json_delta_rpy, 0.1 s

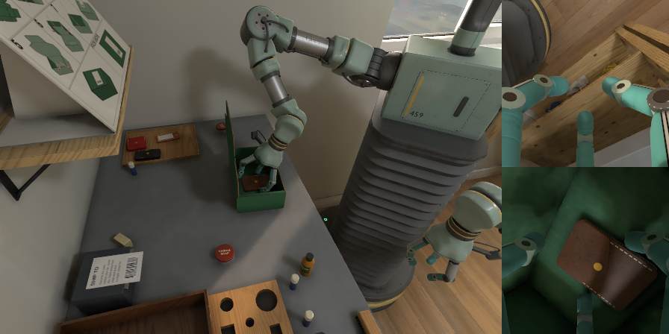R 363 -454 33, 25 -36 -90, -52 74 -44, 88, tips 0 -52 147, 45 25 147, -45 25 147. L 448 81 33, 5 -5 -100, 85 53 2, 39, tips 0 28 147, 24 -14 146, -24 -14 147. Base. Camera 977 -180 696, -67 -31 -67, -44 90 2

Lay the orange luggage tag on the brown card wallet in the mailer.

{"right": {"position": {"x": -0.3, "y": 0.4, "z": 5.0}, "grip": 0.64}}
